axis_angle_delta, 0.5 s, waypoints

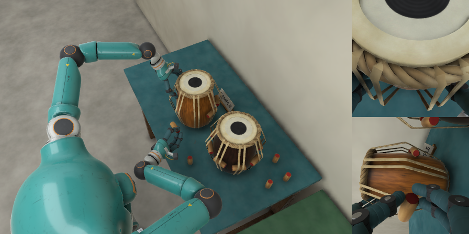R 455 162 922, 89 43 -17, -4 -29 -96, 13, tips 0 -16 146, 12 10 145, -12 18 147. L 570 350 965, 37 -40 -84, -74 -67 -1, 92, tips 0 52 145, 12 -55 146, -12 -60 146. Base. Camera 204 -412 1919, 23 53 -81, 87 -49 -7

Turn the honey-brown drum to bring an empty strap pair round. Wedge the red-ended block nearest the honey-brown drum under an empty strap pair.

right position: 1.6 0.5 0.0; rotation: 0.01 0.00 -1.00 3.2; gripper: 0.0; thumb: 0.0 0.3 -0.1; index: 0.0 0.2 0.0; middle: 0.0 -0.8 -0.2
left position: -0.2 -0.1 0.1; rotation: -0.26 0.24 -0.93 0.6; gripper: 12.6; thumb: 0.0 2.2 0.1; index: 0.0 -2.3 0.0; middle: 0.0 -1.5 0.1
base: 0.0 0.0 0.0
